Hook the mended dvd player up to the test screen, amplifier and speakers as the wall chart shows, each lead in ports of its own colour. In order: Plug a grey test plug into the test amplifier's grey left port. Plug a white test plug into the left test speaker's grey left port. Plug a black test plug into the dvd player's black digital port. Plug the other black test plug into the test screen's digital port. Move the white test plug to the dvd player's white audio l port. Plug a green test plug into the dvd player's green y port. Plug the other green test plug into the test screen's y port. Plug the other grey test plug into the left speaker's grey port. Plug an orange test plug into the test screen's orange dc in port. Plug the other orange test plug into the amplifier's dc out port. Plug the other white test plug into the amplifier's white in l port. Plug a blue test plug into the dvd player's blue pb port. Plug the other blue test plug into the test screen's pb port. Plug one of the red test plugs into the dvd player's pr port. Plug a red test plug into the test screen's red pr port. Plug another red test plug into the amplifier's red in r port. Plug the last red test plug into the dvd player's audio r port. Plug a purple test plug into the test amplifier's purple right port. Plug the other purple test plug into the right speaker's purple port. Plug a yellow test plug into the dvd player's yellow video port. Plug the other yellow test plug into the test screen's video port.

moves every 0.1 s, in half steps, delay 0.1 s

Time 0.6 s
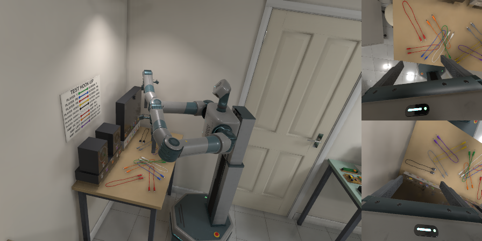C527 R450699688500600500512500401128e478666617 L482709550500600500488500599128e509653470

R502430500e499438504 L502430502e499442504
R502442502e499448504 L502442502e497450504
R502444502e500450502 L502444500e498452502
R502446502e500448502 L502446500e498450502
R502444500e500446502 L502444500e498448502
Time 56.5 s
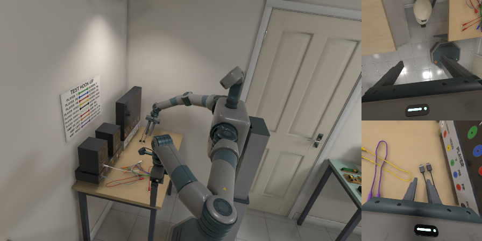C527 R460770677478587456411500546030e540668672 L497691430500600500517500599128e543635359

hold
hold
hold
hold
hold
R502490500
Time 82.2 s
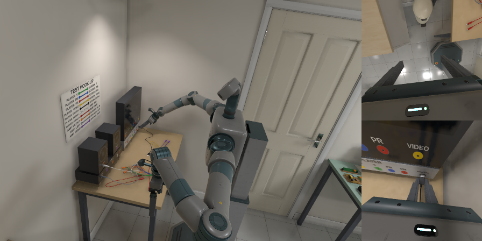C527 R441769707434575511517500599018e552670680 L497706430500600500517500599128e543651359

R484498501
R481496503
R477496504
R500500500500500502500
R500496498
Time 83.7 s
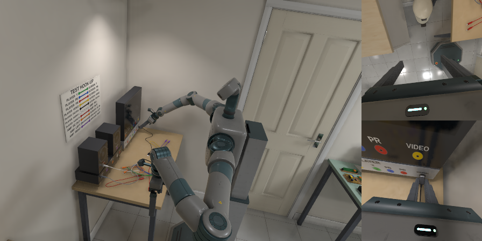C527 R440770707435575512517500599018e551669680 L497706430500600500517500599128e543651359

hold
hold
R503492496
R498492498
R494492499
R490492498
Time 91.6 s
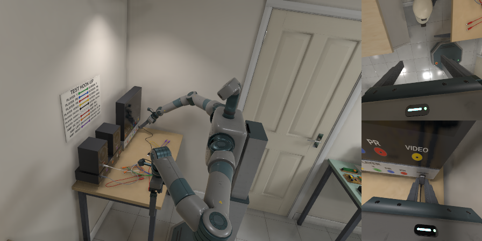C527 R440770707436576511518501598018e550670680 L497706430500600500517500599128e543651359

R492492497
R492496499503498505500
R492498499
hold
R494500499
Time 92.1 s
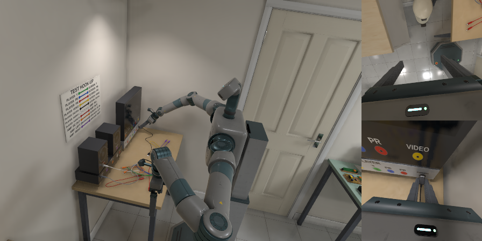C527 R440770707435575511517500599018e550670680 L497706429500600500517500599128e543651359

R494500499500500502500
hold
R496498499
R496500501
R498502502
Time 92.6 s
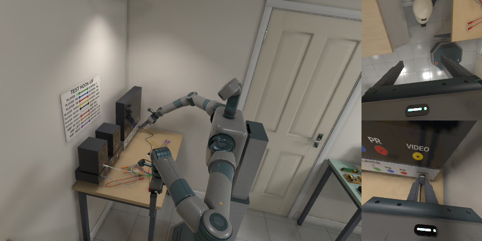C527 R440770707435575511517500599018e551671680 L497706429500600500517500599128e543651359

R497504504
hold
R497506504
R497508506
R499512506
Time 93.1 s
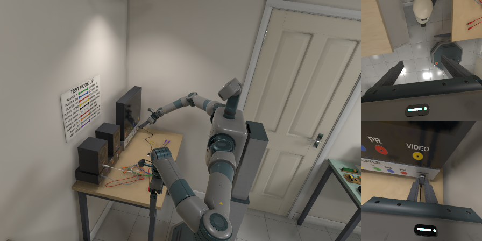C527 R440770707434575511516500599018e551672680 L497706429500600500517500599128e543651359

hold
R499516506
hold
R499514504498502500500
R500510502496502497500
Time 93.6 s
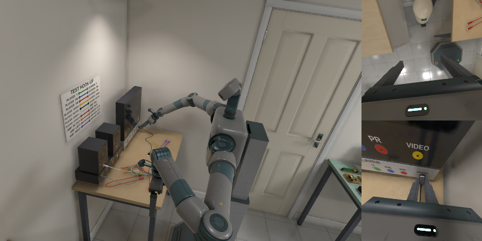C527 R439770707433574511516500599018e551673680 L497706429500600500517500599128e543651359

R500506500496502497500
R500502498496502497500
R500500498
R501496496496500499500
R499494496
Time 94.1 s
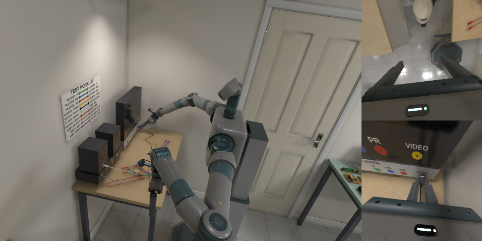C527 R439770707434574510517502599018e552672680 L497706430500600500517500599128e543651359

hold
R499492496
hold
R496494497
R495496495
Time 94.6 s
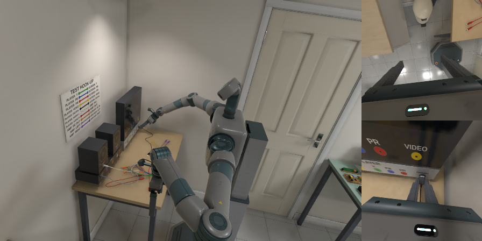C527 R439770707435575509517503598018e552672680 L497706430500600500517500599128e543651359

R495496495502500502500
R492496497
hold
hold
R492498497
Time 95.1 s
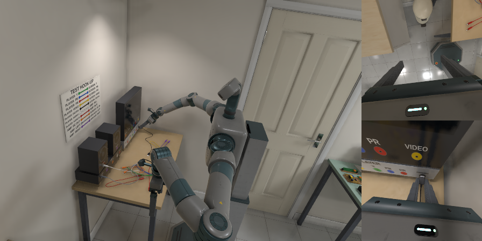C527 R440770707435575510517502598018e551672680 L497706430500600500517500599128e543651359

R493498495
R493500493
hold
R493502491
R494502489
R494502487
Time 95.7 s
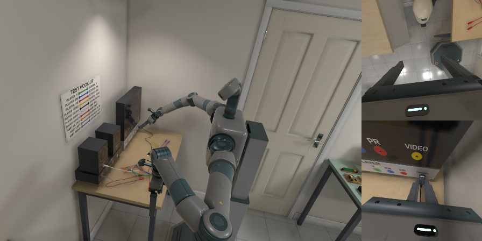C527 R439770707434575510518502598018e551672680 L497706430500600500517500599128e543651359

R493502484
R493504483
R493502481
R492502476
R492502474
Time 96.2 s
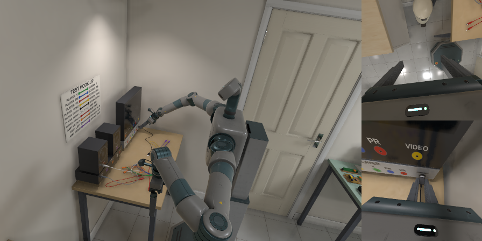C527 R439770707434574511519501598018e550671680 L497706430500600500517500599128e543651359

R493502472
R494500475500496500500
R494498479504494499500
R495496483506494499500
R494496487506494499500
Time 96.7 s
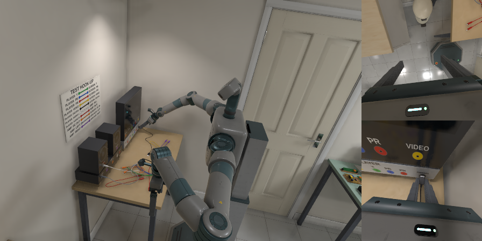C527 R439770707435575513519499598018e549668679 L497706430500600500517500599128e543651359

R495494491506496499500
R497494493506496501500
R497494495506496501500
R496494497
R496494499502498502500
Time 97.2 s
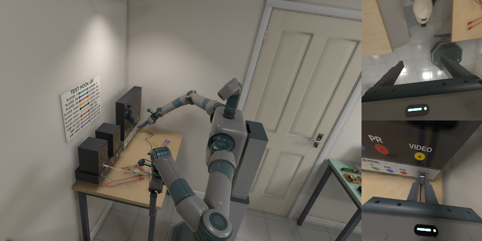C527 R439770707436575515517495598018e548667679 L497706430500600500517500599128e543651359

hold
R494494499499500504500
R494494497
R494492497
R492490497
